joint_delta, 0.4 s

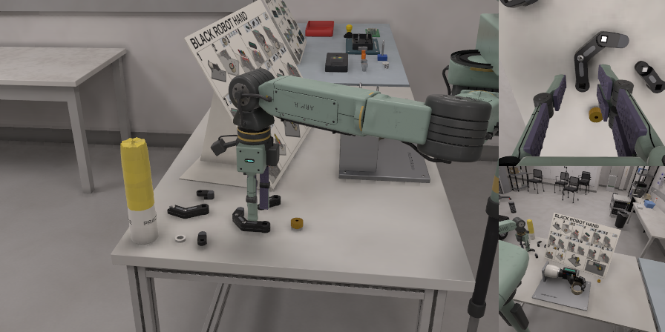R joints -77 103 87 106 77 89 -26, 669 186 57, 0 0 -100, -7 -100 0, 40. Torso joints 619. Base. Camera 512 1155 609, 15 -89 -43, -99 -16 -2

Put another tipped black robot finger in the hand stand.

R501479532510530474486500 B500500500
